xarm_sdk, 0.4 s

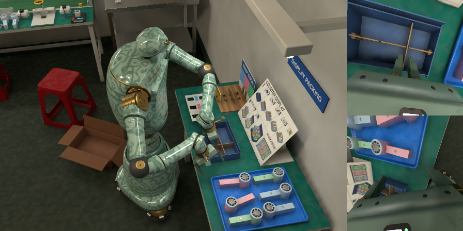R 459 -315 123, 42 7 -91, -69 -63 -37, 110. L 456 -106 75, 32 12 -94, 37 -93 0, 14. Base. Camera 497 -1319 1489, -16 69 -71, 98 20 -2
right.set_servo_cartesian([459.0, -315.4, 122.7, -158.0, -12.1, -52.4])
right.set_gripper_position(850)
left.set_servo_cartesian([455.5, -105.9, 74.5, 179.8, -20.2, 21.6])
left.set_gripper_position(106)
base.move(0.0, 0.0, 0.0)

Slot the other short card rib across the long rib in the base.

right.set_servo_cartesian([458.9, -315.3, 122.7, -158.0, -12.1, -52.4])
left.set_servo_cartesian([455.0, -43.6, 104.1, 179.7, -20.3, 9.8])
left.set_gripper_position(129)
